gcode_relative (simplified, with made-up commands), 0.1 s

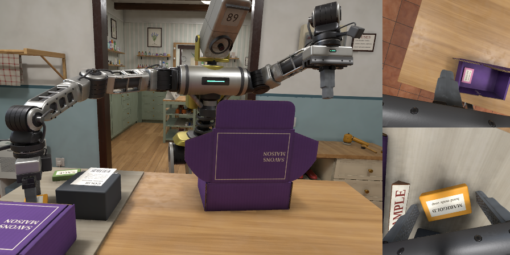R 488 -565 31, 0 0 -100, -96 -29 0, 101. L 545 178 313, 25 -3 -97, -12 -99 0, 0. Base. Camera 1132 -299 355, -96 19 -21, 19 98 3

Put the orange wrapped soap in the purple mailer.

T1 G91 G1 X-0.2 Y0.2 Z-1.3
T2 G91 G1 X0.0 Y0.0 Z0.0 A0.0 B0.0 C0.0 S0.5
